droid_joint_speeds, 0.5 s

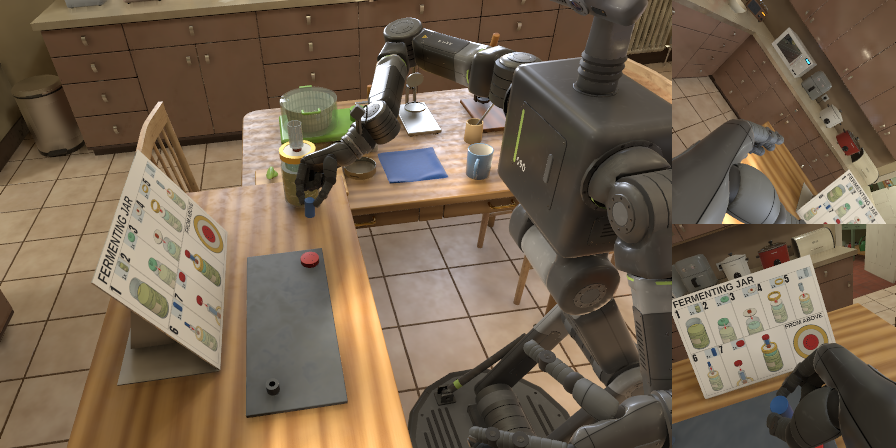R joints 92 65 -107 132 20 -52 145, 465 -155 1093, 39 68 -63, 87 -50 0, 8, tips 15 29 124, 16 60 125, 6 44 63, -10 41 57, -22 41 51. L joints -2 32 68 127 86 -85 73, 317 443 1239, 63 -77 -9, -75 -64 19, 96, tips 15 12 123, 21 -106 124, 4 -106 125, -13 -107 122, -28 -104 102. Torso joints 387. Base. Camera 521 725 1718, -10 -78 -62, -99 16 -5

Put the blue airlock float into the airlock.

[0.16, 0.54, 0.17, 0.06, 0.40, -0.09, -0.30, 1.00, 0.000, 0.000, 0.000, 0.000, 0.000, 0.000, 0.000, 0.000, 0.000, 0.000, 0.003, -0.002, 0.000, 0.000, 0.000, 0.00, 0.00, 0.00, 0.00, 0.00, 0.00, 0.00, 0.00, 0.000, 0.000, 0.000, 0.000, 0.000, 0.000, 0.000, 0.000, 0.000, 0.000, 0.000, 0.000, 0.000, 0.000, 0.000, 0.000, 0.000, 0.000, 0.000]
